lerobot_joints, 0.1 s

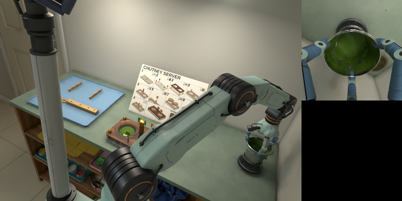R joints 31 53 58 3 65 -41, 555 -343 139, 0 0 -100, 99 14 0, 93, tips 0 -54 146, 47 29 147, -47 28 147. Torso joints 308. Base. Camera -321 -190 831, 75 35 -56, 47 -88 7
{"j1.pos": 31.5, "j2.pos": 53.0, "j3.pos": 57.9, "j4.pos": 3.3, "j5.pos": 64.9, "j6.pos": -40.6, "grip.pos": 65, "thumb_x.pos": 0.0, "thumb_y.pos": -54.0, "thumb_z.pos": 146.4, "index_x.pos": 47.0, "index_y.pos": 28.6, "index_z.pos": 146.6, "middle_x.pos": -46.6, "middle_y.pos": 27.6, "middle_z.pos": 146.6, "t1.pos": 308.0, "forward.pos": 0.0, "left.pos": 0.0, "turn_left.pos": 0.0}

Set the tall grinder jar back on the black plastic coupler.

{"j1.pos": 31.5, "j2.pos": 52.9, "j3.pos": 58.5, "j4.pos": 3.2, "j5.pos": 64.2, "j6.pos": -40.5, "grip.pos": 55, "thumb_x.pos": 0.0, "thumb_y.pos": -21.7, "thumb_z.pos": 140.4, "index_x.pos": 4.6, "index_y.pos": 3.8, "index_z.pos": 132.6, "middle_x.pos": -3.6, "middle_y.pos": 3.6, "middle_z.pos": 132.6, "t1.pos": 308.1, "forward.pos": 0.0, "left.pos": 0.0, "turn_left.pos": 0.0}
